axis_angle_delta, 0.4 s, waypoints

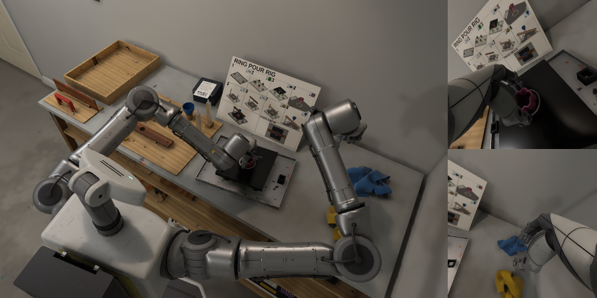R 567 -521 1202, 1 0 -100, 89 -45 0, 46, tips 14 20 134, 25 82 135, 6 82 135, -11 43 71. L 599 -210 939, 2 3 -100, -100 0 -2, 62, tips 12 -11 134, 26 -90 135, 7 -90 136, -11 -44 67. Base. Camera -209 -423 2002, 60 23 -77, 36 -93 0

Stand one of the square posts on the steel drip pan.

right gripper: 4.6; thumb: 0.0 0.0 0.0; index: 0.0 -0.1 0.1; middle: 0.0 0.0 0.0; ring: 0.0 0.0 0.0
left position: 0.0 0.0 1.7; gripper: 6.2; thumb: 0.0 0.0 0.0; index: 0.0 0.0 0.0; middle: 0.0 0.0 0.0; ring: 0.0 0.0 0.4
base: 0.0 0.0 0.0
